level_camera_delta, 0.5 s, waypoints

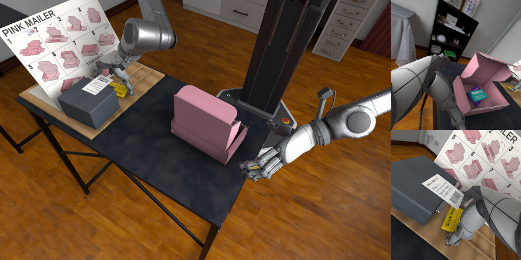R -229 541 605, -1 100 -4, -93 0 38, 96, tips 10 -5 133, 26 107 136, 6 107 136, -11 44 71. L 181 492 372, -71 53 47, 52 -5 85, 104, tips 6 39 115, 25 -143 112, 6 -143 112, -11 -143 108. Base. Camera 1308, 5 78 63, 100 -7 0

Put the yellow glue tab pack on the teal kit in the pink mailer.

R500501499500500500484t502510500i500492500m500492500r500500500 L500500500t500499501i500500500m500501501r500501501 B500500500
